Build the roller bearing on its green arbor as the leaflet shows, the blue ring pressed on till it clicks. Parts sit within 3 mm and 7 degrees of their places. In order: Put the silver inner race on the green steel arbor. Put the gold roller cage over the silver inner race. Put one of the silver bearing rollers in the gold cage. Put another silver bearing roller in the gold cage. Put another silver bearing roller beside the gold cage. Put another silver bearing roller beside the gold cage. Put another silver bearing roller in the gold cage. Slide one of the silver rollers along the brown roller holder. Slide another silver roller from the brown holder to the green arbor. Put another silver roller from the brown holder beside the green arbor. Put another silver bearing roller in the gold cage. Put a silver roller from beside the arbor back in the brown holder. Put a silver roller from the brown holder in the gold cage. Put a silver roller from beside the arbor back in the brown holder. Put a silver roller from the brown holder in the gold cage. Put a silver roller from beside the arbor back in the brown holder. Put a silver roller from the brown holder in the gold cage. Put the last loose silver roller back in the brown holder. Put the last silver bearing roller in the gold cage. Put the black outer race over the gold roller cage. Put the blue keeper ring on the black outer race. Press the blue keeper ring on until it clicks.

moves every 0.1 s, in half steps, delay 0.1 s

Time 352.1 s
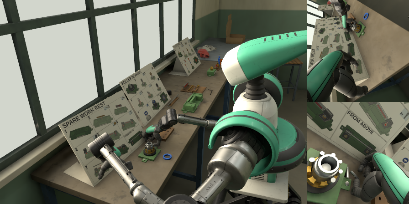C525 R489699538496600501418496558010t517529606i518565608m506544574r490540566l479539560e592675543 L448661444460591513457495410039t515490625i515417626m506456574r490460566l478461559e508626354

R499500504500508500500
R499500504500506500500
R498498502500504500500
hold
hold
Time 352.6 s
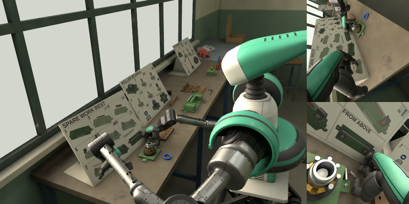C525 R489699538497600501422497563010t517529606i518565608m506544574r490540566l479539560e590675542 L448661444460591513457495410039t515490625i515417626m506456574r490460566l478461559e508626354

hold
hold
hold
hold
hold
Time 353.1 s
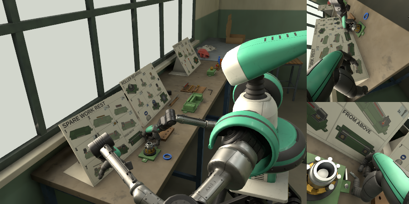C525 R489699538497600501422497563010t517529606i518565608m506544574r490540566l479539560e590675542 L448661444460591513457495410039t515490625i515417626m506456574r490460566l478461559e508626354

hold
R502500500500504500500
R502502502500506500500
R502504502500508500500
R502504500500510500500
R502504500500508500500
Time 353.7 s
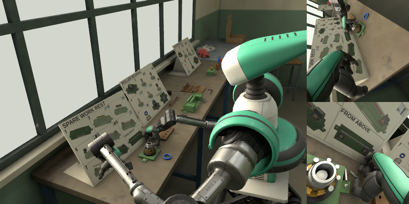C525 R489699539496600501424496565010t517529606i518565608m506544574r490540566l479539560e590675541 L448661444460591513457495410039t515490625i515417626m506456574r490460566l478461559e508626354

hold
R500502500
hold
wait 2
Rt500504501i500495500
hold
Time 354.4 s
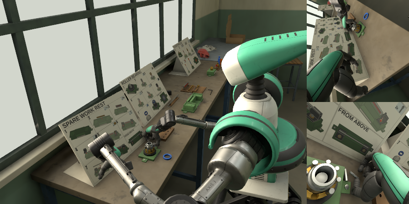C525 R489699539496600501427496568009t517530606i518564608m506544574r490540566l479539560e589676540 L448661444460591513457495410039t515490625i515417626m506456574r490460566l478461559e508626354

Rt500504500i500495500
Ri501495500
Ri501495500
Rt500502500i500495500
Rt500503500i500495500
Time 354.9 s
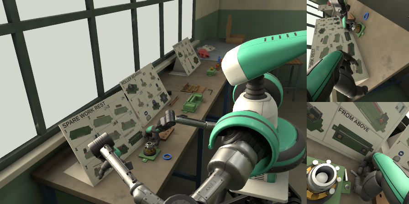C525 R489699539496600501427496568000t517535606i519555608m506544574r490540566l479539560e589676540 L448661444460591513457495410039t515490625i515417626m506456574r490460566l478461559e508626354

Ri500496500
Rt500499500i500499500
Rt501501498i501498498m500500498r500500498l500500498
Rt501502498m500500497r500500497l501500497
Rt501504499i501497499m500500497r500500497
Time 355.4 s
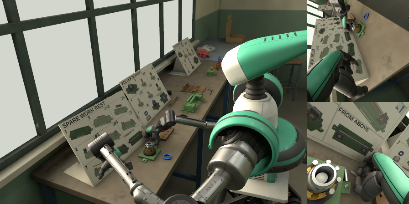C525 R489699539496600501427496568000t518535605i519553607m507544573r490540565l478539559e589676540 L448661444460591513457495410039t515490625i515417626m506456574r490460566l478461559e508626354

R500502500m500500497r500500497l501500497
Ri500497499m500500497r500500497
Rt500503499m500500497r500500497l500500498
Rm500500497r500501497l500500498
Rm500500497l500501498
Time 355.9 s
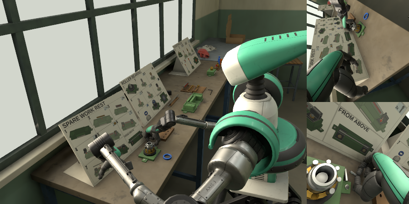C525 R489699539496600501427496568000t518536605i519553607m507544568r490540560l479539555e589676540 L448661444460591513457495410039t515490625i515417626m506456574r490460566l478461559e508626354

hold
hold
R500496500m500500498r499501499l500501499
R500494500
R500488502
R500482500
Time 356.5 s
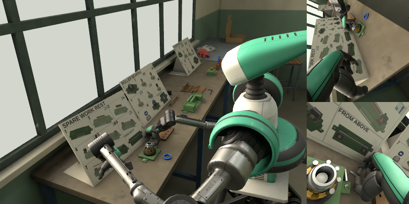C525 R489698539497600501427497568000t518536606i519553608m507544564r490542558l478541552e589676540 L448661444460591513457495410039t515490625i515417626m506456574r490460566l478461559e508626354

R502478500
R500480500
R500482500
R500486500
R500490500
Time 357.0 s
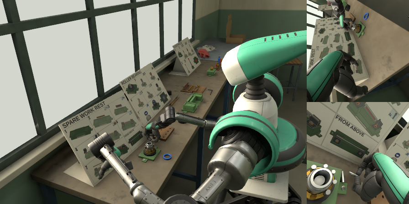C525 R489694539496600501427497568000t518536606i519553608m507544564r490542558l478541552e587675541 L448661444460591513457495410039t515490625i515417626m506456574r490460566l478461559e508626354

R500496500
hold
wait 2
R510490502
R519480508500502500500
R529478518500506500500
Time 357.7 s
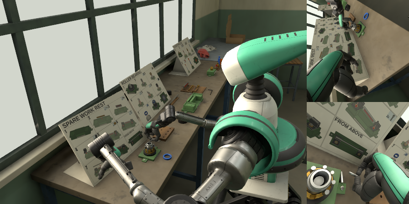C525 R490692539496600501427496568000t518536606i519553608m507544564r490542558l478541552e588675541 L448661444460591513457495410039t515490625i515417626m506456574r490460566l478461559e508626354

R540482528500512502500
R551490544497520504500
R556496559497526506500
R559500566497530506500
R561500566497532506500e554496514
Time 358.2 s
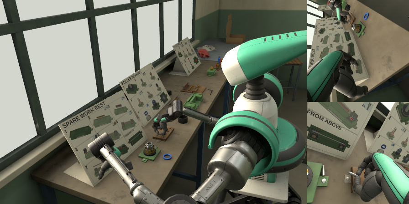C525 R502688550493600501439495579000t518536606i519553608m507544564r490542558l478541552e600675544 L448661444460591514457495410039t515490625i515417626m506456574r490460566l478461559e508626354

R561500566499532506500
R561500566499532506500
R559500566497532504500
R554502561497528504500
R541510544499522504500
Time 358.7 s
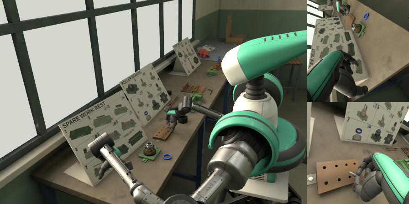C525 R517689566488599501462495592000t518536606i519553608m507544564r490542558l478541552e611675546 L448661444460591514457495410039t515490625i515417626m506456574r490460566l478461559e508626354

R526520527500514502500
R512524514
R505524505
R502516500
hold
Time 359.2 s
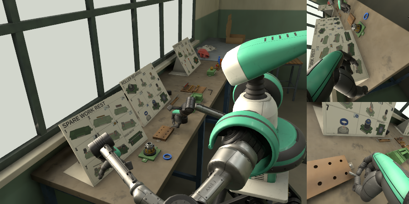C525 R523693573487599501473495596000t518536606i519553608m507544564r490542558l478541552e617675544 L448661444460591513457495410039t515490625i515417626m506456574r490460566l478461559e508626354

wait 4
R500500500
hold
hold
R500500502
R498502502
R498502502
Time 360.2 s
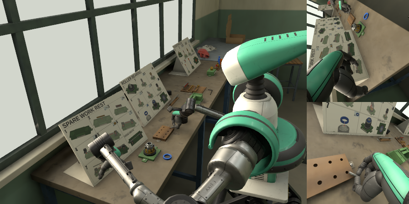C525 R523695573487599501473495596000t518536606i519553608m507544564r490542558l478541552e618675544 L448661444460591513457495410039t515490625i515417626m506456574r490460566l478461559e508626354

hold
hold
hold
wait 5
R500502500
hold
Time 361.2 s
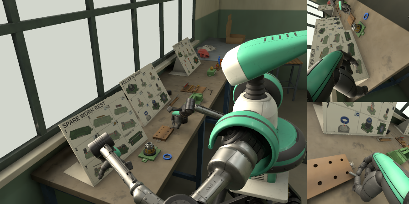C525 R523695573487599501473495596000t518536606i519553608m507544564r490542558l478541552e618675544 L448661444460591513457495410039t515490625i515417626m506456574r490460566l478461559e508626354

hold
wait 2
Rt500502499
Rt500501500i500499500
Rt500499500i500501500
Ri500502500
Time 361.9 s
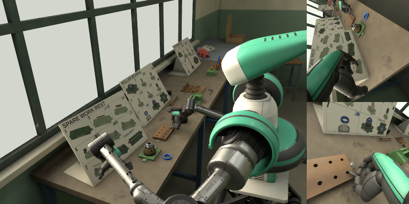C525 R523695573487599501473495596000t518536606i519553608m507544564r490542558l478541552e618675544 L448661444460591513457495410039t515490625i515417626m506456574r490460566l478461559e508626354

Rt500498500i500502500
Rt500497500i500503500
Rt500495501i499507500m500499503r500500502l500500502
Rt500497501m500500506r501498503
Rt500499500m500499507r500499506l501498503
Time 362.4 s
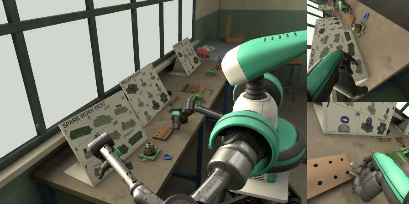C525 R523695573487599501473495596003t517532606i519558608m507544565r490542558l478541553e618675544 L448661444460591513457495410039t515490625i515417626m506456574r490460566l478461559e508626354

Rm500500506l501498503
Rr500500504l500500503
Rm500501502l500500503
Rr500500502
Rm500500501
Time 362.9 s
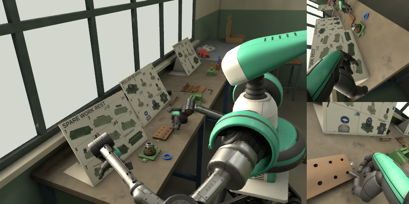C525 R523695573487599501473495596006t517532606i518562608m507544573r490540565l478540558e618675544 L448661444460591513457495410039t515490625i515417626m506456574r490460566l478461559e508626354

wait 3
R502498500
R502496500
R500490500
R500486500
R500480500
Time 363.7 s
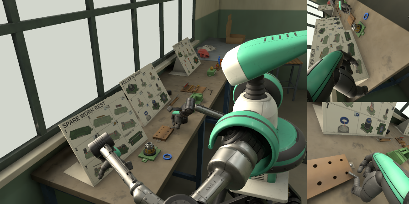C525 R523694573487599501473495596006t517532606i518562608m507543574r490540566l478540559e617675544 L448661444460591513457495410039t515490625i515417626m506456574r490460566l478461559e508626354

R500474498
R500470500
R500468500e490494512
R502472500e492492513
R502478500
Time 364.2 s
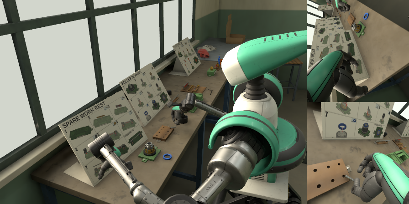C525 R523686573487599501473495596006t517532606i518562608m507543574r490540566l478540559e615674546 L448661444460591513457495410039t515490625i515417626m506456574r490460566l478461559e508626354

hold
hold
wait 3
Rt500499502i499502502
Rt501494509i498510511
Rt501481517i497526517
